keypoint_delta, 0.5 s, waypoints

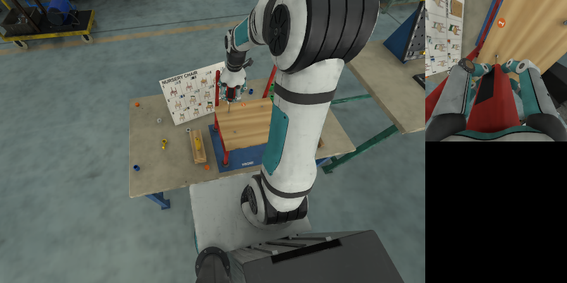R 83 624 571, 0 100 0, -21 0 -98, 42, tips 0 -27 146, 26 -8 146, 18 25 145, -17 24 146, -25 -9 146. Base. Head -12 62. Camera 1033, 0 88 47, 100 0 0

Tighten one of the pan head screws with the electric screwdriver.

R500508499497500485503500515t500525486i465507476m497476489r506469483l535509476 E501500
